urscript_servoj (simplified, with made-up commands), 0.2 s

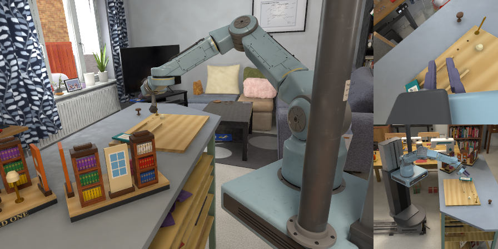R joints 19 57 62 99 -145 55 89, 731 188 170, 85 12 -51, 12 -99 -3, 19. Torso joints 564. Camera -281 599 393, 80 -50 -32, -54 -84 -4
servoj([0.3325, 0.9907, 1.0770, 1.7219, -2.5265, 0.9539, 1.5586])
rq_move(187)
set_torso([0.564])

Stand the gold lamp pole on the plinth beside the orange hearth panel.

servoj([0.3628, 1.0328, 1.0513, 1.5789, -2.3602, 0.7943, 1.4006])
